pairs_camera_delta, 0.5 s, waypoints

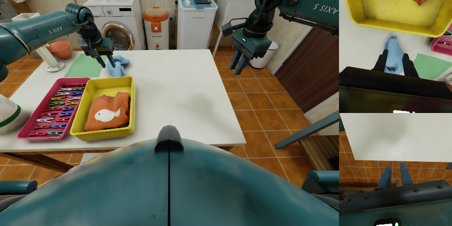R 245 -164 470, -1 57 82, -28 -79 55, 24. L -292 -232 607, 0 41 91, -100 4 -1, 38. Base. Head 0 55. Camera 1355, 0 -57 -82

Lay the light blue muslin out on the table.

R: position x=+0 y=+0 z=+0 | L: position x=+2 y=+43 z=+82 rotation rx=-0.1 ry=+0.3 rz=+1.1 | base forward=+0 left=+0 turn_left=+0.0 | head pan=-0.1 tilt=+0.0
